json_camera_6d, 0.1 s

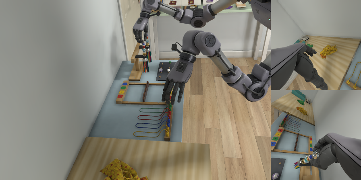R 49 -318 1574, 11 81 58, -61 52 -61, 24, tips 15 27 124, 22 66 125, 5 66 125, -11 40 66, -27 38 59. L 155 11 1002, 2 82 57, 62 -46 64, 96, tips 15 12 123, 26 -105 124, 5 -106 125, -16 -106 122, -40 -102 103. Base. Camera 934, -11 -81 -58
{"right": {"position": [0.049, -0.318, 1.574], "rotation": [0.787, 0.283, -0.548, -0.607, 0.515, -0.605], "gripper": 0.024, "thumb": [0.015, 0.027, 0.124], "index": [0.022, 0.066, 0.125], "middle": [0.005, 0.066, 0.125], "ring": [-0.011, 0.040, 0.066], "little": [-0.027, 0.038, 0.059]}, "left": {"position": [0.155, 0.011, 1.002], "rotation": [-0.787, -0.340, 0.515, 0.617, -0.461, 0.638], "gripper": 0.096, "thumb": [0.015, 0.012, 0.123], "index": [0.026, -0.105, 0.124], "middle": [0.005, -0.106, 0.125], "ring": [-0.016, -0.106, 0.122], "little": [-0.040, -0.102, 0.103]}, "base": [0.000, 0.000, 0.000]}

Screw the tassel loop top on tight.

{"right": {"position": [0.049, -0.318, 1.574], "rotation": [0.785, 0.283, -0.550, -0.609, 0.515, -0.604], "gripper": 0.020, "thumb": [0.015, 0.030, 0.124], "index": [0.022, 0.063, 0.125], "middle": [0.005, 0.062, 0.125], "ring": [-0.012, 0.040, 0.065], "little": [-0.027, 0.038, 0.059]}, "left": {"position": [0.155, 0.011, 1.002], "rotation": [-0.787, -0.340, 0.515, 0.617, -0.461, 0.638], "gripper": 0.096, "thumb": [0.015, 0.012, 0.123], "index": [0.026, -0.105, 0.124], "middle": [0.005, -0.106, 0.125], "ring": [-0.016, -0.106, 0.122], "little": [-0.040, -0.102, 0.103]}, "base": [0.000, 0.000, 0.000]}
